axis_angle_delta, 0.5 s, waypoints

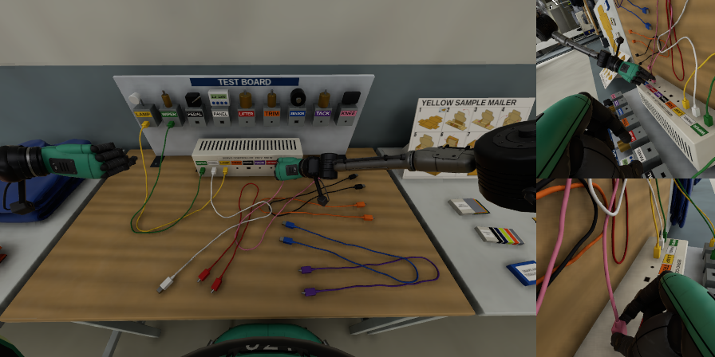R 622 -58 57, 75 4 -65, -12 99 -7, 2, tips 16 35 124, 16 59 125, 7 45 63, -10 43 56, -22 42 51. L 488 366 244, 88 -29 -37, 33 94 6, 12, tips 16 -28 124, 15 -66 125, 7 -43 74, -10 -40 66, -22 -39 59. Base. Head 0 43. Camera 109 0 565, 69 0 -73, 0 -100 0

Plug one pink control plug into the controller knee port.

right position: 0.7 -0.2 -0.1; rotation: -0.83 0.04 0.56 1.5; gripper: 0.0; thumb: 0.3 3.2 -1.6; index: 0.6 -3.3 -1.8; middle: 0.0 0.0 0.0; ring: 0.0 0.0 0.0; little: 0.0 0.0 0.0
left position: 0.0 0.0 0.0; thumb: 0.0 0.0 0.0; index: 0.0 0.0 -0.1; middle: 0.0 0.0 0.0; ring: 0.0 0.0 0.0; little: 0.0 0.0 0.0
base: 0.0 0.0 0.0
